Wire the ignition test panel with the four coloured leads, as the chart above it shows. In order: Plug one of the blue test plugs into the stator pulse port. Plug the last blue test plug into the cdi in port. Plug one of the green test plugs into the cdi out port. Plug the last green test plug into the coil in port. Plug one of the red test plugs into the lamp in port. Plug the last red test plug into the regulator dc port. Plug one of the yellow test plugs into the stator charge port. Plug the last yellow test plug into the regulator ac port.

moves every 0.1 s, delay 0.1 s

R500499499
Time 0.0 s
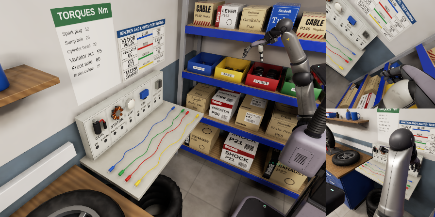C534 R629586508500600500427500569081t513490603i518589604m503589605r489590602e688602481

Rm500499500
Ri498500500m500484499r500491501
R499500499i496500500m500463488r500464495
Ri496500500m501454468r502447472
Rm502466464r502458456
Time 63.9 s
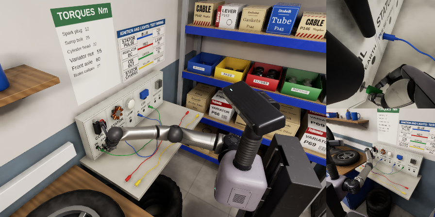C534 R425683428419559494542564564002t513529605i513551605m506537555r492535549e520659432

R499499500t501507498i501493498
Rt501508498i501492498
Rt501509497i501491497m500501499r500501499
Rt502510497i501490497r500501498
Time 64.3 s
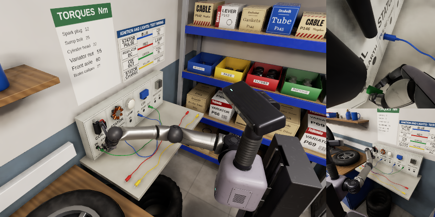C534 R424683428419559494542564564002t512529605i513551605m506537555r492535549e520659431

Rt503514495i503485495
R498499501t504522491i504477490
R497499502t505526488i505473487m500500499
R495499503t505526487
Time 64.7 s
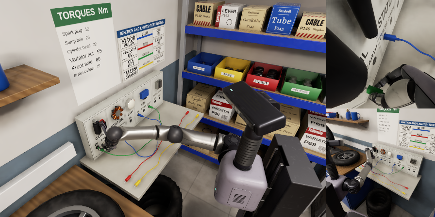C534 R424683428419559494542564564001t512531604i514551605m506538554r492536548e520659431

R493500503i504473486
R492500504r500500499
R491500505
hold
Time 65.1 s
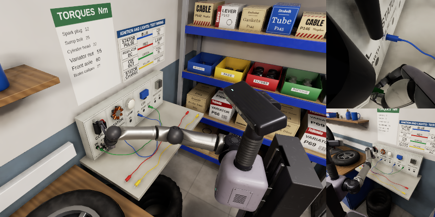C534 R423683429420559494542564564000t511531604i513551605m506538553r492536547e520658428

R493501504
Rt504526488m500500499
R496502503
R499502501
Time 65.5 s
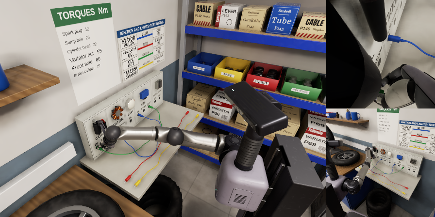C534 R422682430419558495542564564000t510532604i513551605m506538553r492536547e519657425

R502502499
R504502498
R505502497
R504501498t505527487i505474487
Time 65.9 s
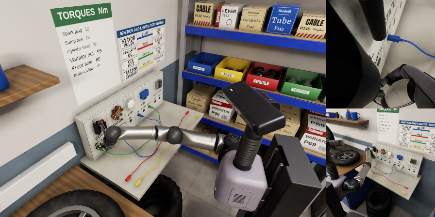C534 R422682429419558495542564564001t511531604i514550605m506537552r492536547e519657428

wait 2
Rt503526488i504476488
R502500498t501513496i502488496
R501500499t500499500i499500500
Rt500499500i499502500
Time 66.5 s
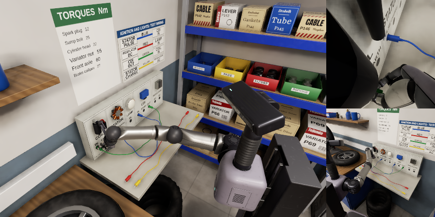C534 R423683429419559495542564564002t512529605i514550605m506537552r492536547e520658429

R502498498t500498500i499503500
R505494498t500497500i500504500
R509489499500499500500t500492500i500507500m500499502r500499502
R516482497502496501500i500505500m500499503r500498505e506501525
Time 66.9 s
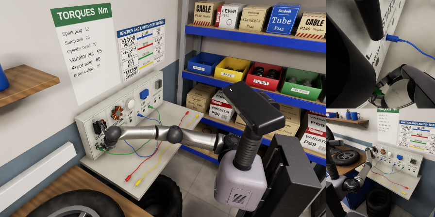C534 R423682429419559494542564564007t512526605i513554605m506537552r492536547e520658429

R524477495504491501500m500498506r500498506e512504536
R531477491508483502500t501499500m500499506r500499505
R535480488511476503500m500500505r500500504
R537486485514472504500m500501504
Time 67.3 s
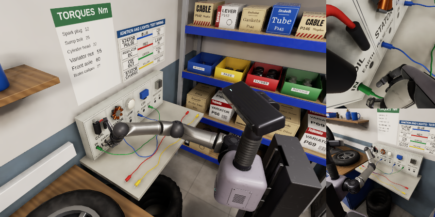C534 R431675427419558487532561573014t512520605i513559606m506535559r492534553e523659440

R537491482515469504500e523507541
R536496481516468504500
R534499480516468504500
R532502480516468504500
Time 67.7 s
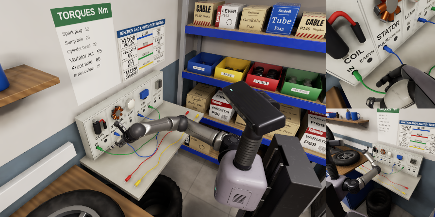C534 R444672421424558469500547588014t513520605i513559606m506536562r492534555e531661455

R530505480515468504500
R529508480515468504500e522509523
R528510480515468504500
R526512480516468504500
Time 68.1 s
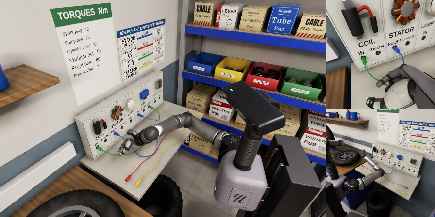C534 R455674414436561454463529589014t513521605i513559606m506536562r492534555e539662465

R525514480516468504500
R523518481515469504500
R521521483514470504500
R516523486513473503500
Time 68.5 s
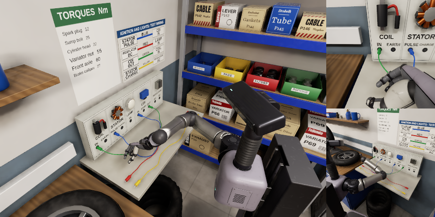C534 R464680407452568445431510572014t513521605i513559606m506536562r492534555e546664471

R512522489511478503500e513510509
R507519493507485502500e509510506
R504515496504492501500
R501509498
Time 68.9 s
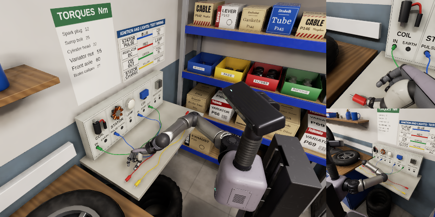C534 R468688404464574443416500554014t513521605i513559606m506536562r492534555e551667474

R501504498
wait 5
R500500499
hold
hold
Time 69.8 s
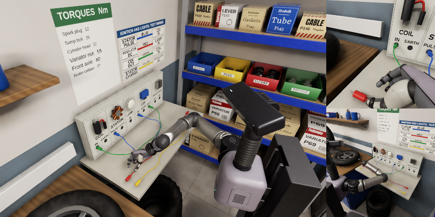C534 R468690404465574443415500552014t513521605i513559606m506536562r492534555e551668474

R497502494
R494504488
R491510483
R490514481
R492517485500500500500
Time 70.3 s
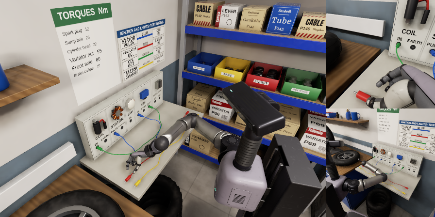C534 R467691401465574443415500552014t513521605i513559606m506536562r492534555e548669472

R494516489
R497514494
R499509497t500505500i500495500
R500505498t500506500
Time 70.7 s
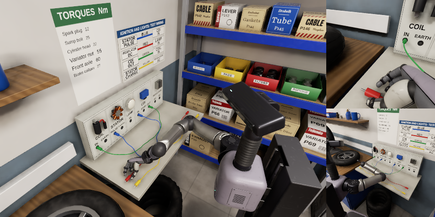C534 R464697397465574443415500552014t513521605i513559606m506536562r492534555e545672469

R500501498t500506500i500494500
R500500497t500505500i500494500
Rt500505500i501494500
Rt500506500i501494500
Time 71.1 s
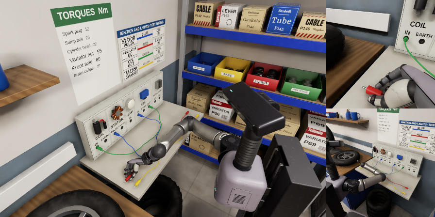C534 R464698396465574443415500552005t513527605i513552606m506536562r492534555e545672469

Rt500504498i501495498
Rt500508497i501491497m500500498r500500499
Rt500510496i501490496m500500497r500500497
Rt500507498i501494498
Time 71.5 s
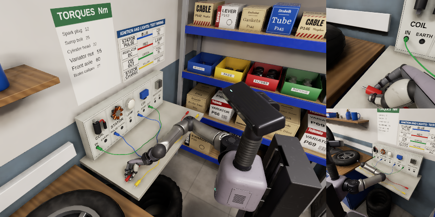C534 R464698396465574443415500552003t513528605i513550606m506536562r492534555e545672469

R500498499t500505498i501495498m500500497r500500498
R500492500r500500498
R500483502m500500498
R502469509499504500500m500500498r500501498e503489503
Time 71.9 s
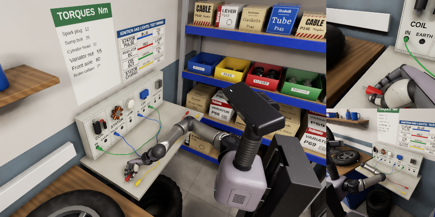C534 R464698396465574443415500552003t513528604i513550605m506537558r492534552e544672469

R503458518498509499500e506485506
R505454531497516499500e509483507
R506457540496522499500
R507464547496526499500
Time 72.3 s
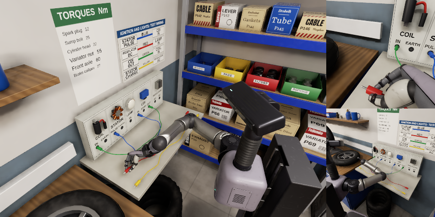C534 R464685402460573445420502560003t513528604i513550605m506537556r492535550e546667471

R507472551495529499500t501506499
R506478553495529499500t501508498i501494498
R506482553495529498500t501509498i501492498m500501499r500501499e512494507
R505487554495529498500t501507498i501493498m500501498r500501498
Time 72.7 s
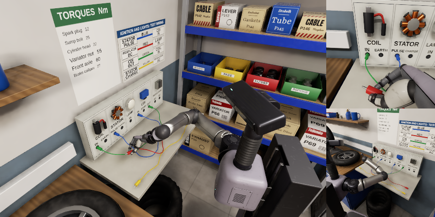C534 R466675420445571456443507582003t513528604i513550605m506537556r492535550e552662474

R505490555495530498500t501506498i501494498m500500499r500500499
R504493555496530499500t500507498i501493498
R503496555496530499500t500506498i501494498
R502499554496529499500t500505499i500495499e504499502
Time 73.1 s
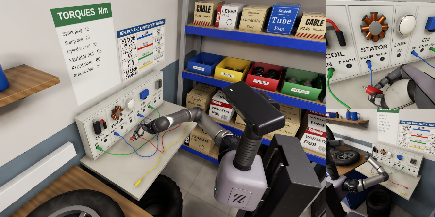C534 R467671440434570473476514596003t513528604i513550605m506537555r492535548e555660477

R501501555495530498500m500500501r500500501e501503501
R500505555495530498500
R499508554495530498500
R496513552495529499500t501507498i501493498
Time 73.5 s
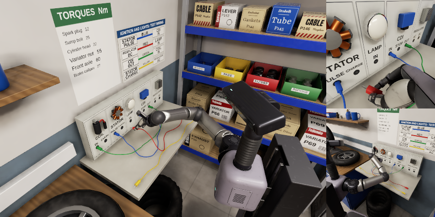C534 R468671460429570494511520597003t513528605i513550606m506537556r492535549e556660477

R494516549496527499500t501505498i501494498
R491520541497523499500
R490521532498518499500t500506498
R491519520498511500500t500508498i501493498
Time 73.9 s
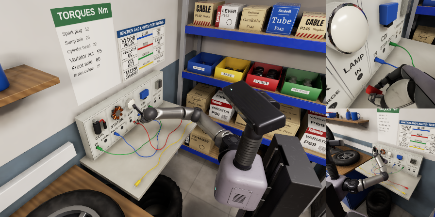C534 R466677478431572513542525587003t514528604i513550606m506537556r492535549e553661475

R493514512t500506498i501495498m500500499
R496507505500502500500t500505499
Rm499500500
R500500499
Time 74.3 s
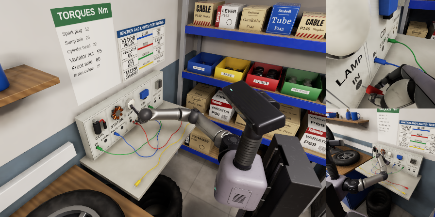C534 R463682485433572518550526582003t513528604i513550605m506537555r492535549e551662474

Rt500506499m500500501
hold
hold
hold
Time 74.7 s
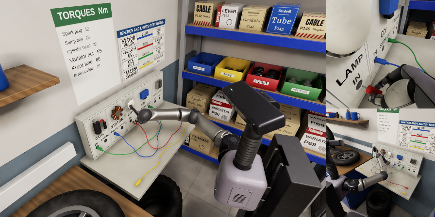C534 R463683485433572518551526582003t513528605i513550605m505537556r492535549e550662474

R500499500499500499500
R498500501498500498500
R496499502e493502496
R495499502
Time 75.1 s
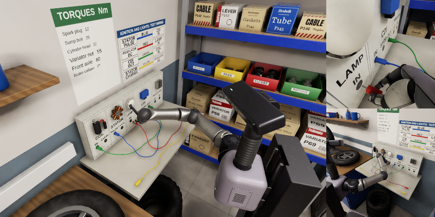C534 R462683485434573517551526582003t513528605i513550605m506537556r492535549e550662473

R495499502500500499500
R495499502
hold
R498499500
